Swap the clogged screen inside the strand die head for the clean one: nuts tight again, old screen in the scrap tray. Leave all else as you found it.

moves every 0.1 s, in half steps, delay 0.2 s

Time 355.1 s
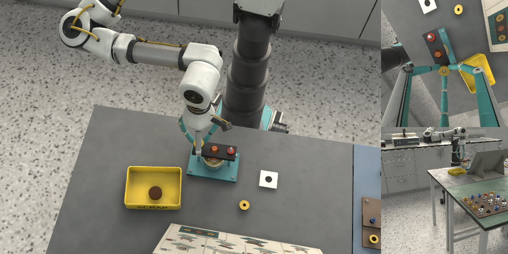C562 R502790391501600500404501473024t500482699i515509699m484509699e430734444

Rt500517495i477491491m522484490
Rt500515496i480493493m519485492
Rt500512497i482494494m517486493
Rt500513496
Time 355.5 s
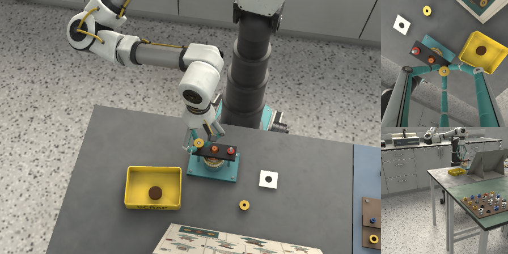C562 R502790391501600500401501512024t500481699i515509699m483509699e431737446

Rt500510497i487495496m513490495
Rt500504499i495498499m505497499
R504498503500492500500t500499500i501500500m500501500
R504498503500464500500t500499500i501501500m499501500
R502498502500430500500t500498500i501501500m498501500e481470491
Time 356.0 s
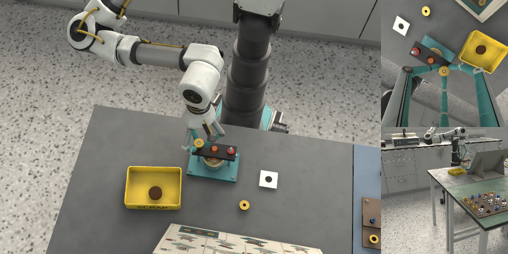C562 R502790391501600500401501512026t500481699i516509699m483510700e431737446

R502498500500392502500t500498500i501501500m498501500
R502498500500364502500t500495500i505502500m496502500
R502498500500346500500i505502500
R502498500500338500500m497502500e471444483
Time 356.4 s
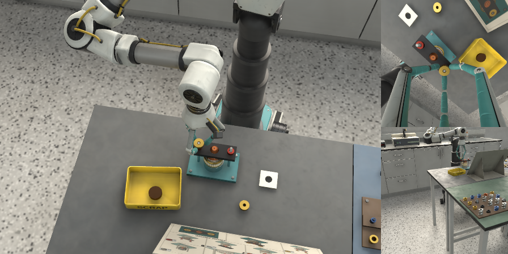C562 R502790391500600500404500473031t500478699i518511699m480511700e429732443

R502498502500336500500i502501500
R502498500498336500500
R504498503500334500500
R502498502500334500500e480448484
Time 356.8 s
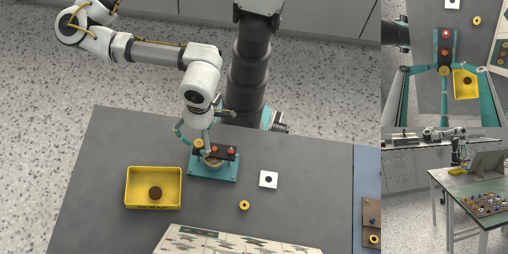C562 R502790391500600500458500409040t500474699i522513700m477513700e425724440

R502498500500334500500
R502498500500334500500
R504498501500334500500
R504498501498334500500
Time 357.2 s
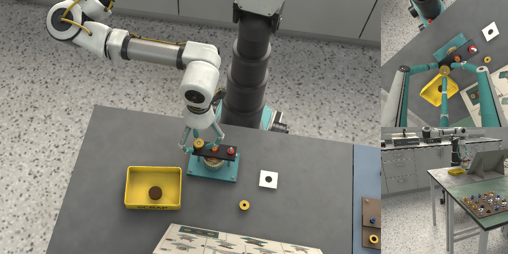C562 R502790391501600500545499411040t500474699i523513700m477513700e423717437

R502498502498334502500e488452486
R502498502500334502500
R502496502500334502500
R504496501500336500500
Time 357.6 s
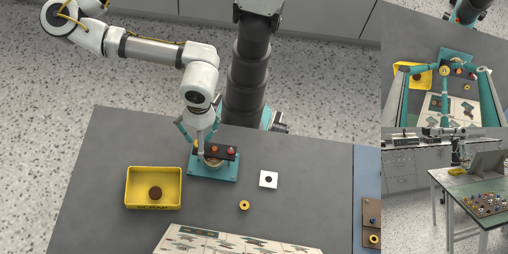C562 R502790391501600499598499479040t500474699i523513700m477513700e422710434

R504498501500336500500
R502498500500334500500e496456487
R502498500498334502500
R502498500498334500500
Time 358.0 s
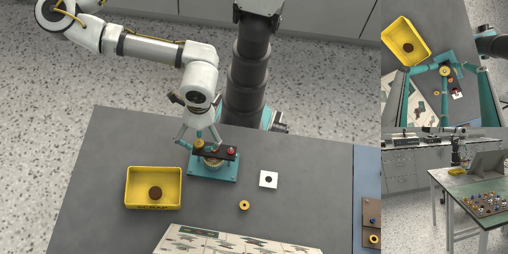C562 R502790391501600500578500563040t500474699i523513700m477513700e421703431

R502498502498334500500
R502498502500334500500t500502500i498499500m502499500e498452487
R502498502500334502500t500504499i494496498m507496498
R502498500500342502500t500501500i498499500m502499500
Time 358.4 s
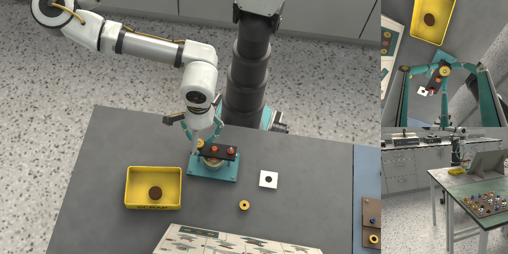C562 R502790391501600500499500600040t500474699i523513700m477513700e421697429

R502498500498382500500t500504500i496498500m504498500
R504496501500426500500t500503501i498499501m503499501
R502498502500464500500i496498500m504498500
R502496500500490500500t500504500i496498500m501500500
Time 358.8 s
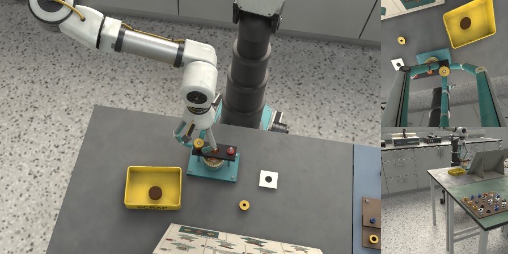C562 R502790391501600500429501570031t500478699i519511699m481511699e422691427

R502498500500540500500t500505500i496497500
R502498500500592500500t500506498i492495497m510495497
R502498502500634500500t500512496i485491494m518489493
R502500502500654500500t500514495i481490492m520487492
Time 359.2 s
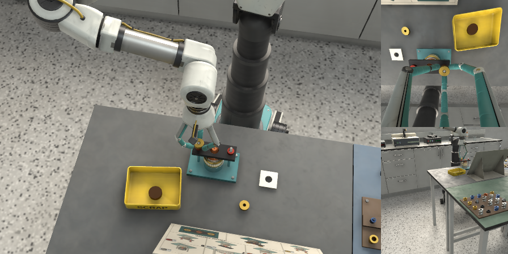C562 R502790391501600500429501571027t500481700i517510700m482511700e422692427

R504498501500660500500i481492493e493536519
R504498501500662500500t500514495i480491492m520487492
R504498501502664500500t500516494i477490491m522486491
R504498501502664500500t500518493i474489489m525484489
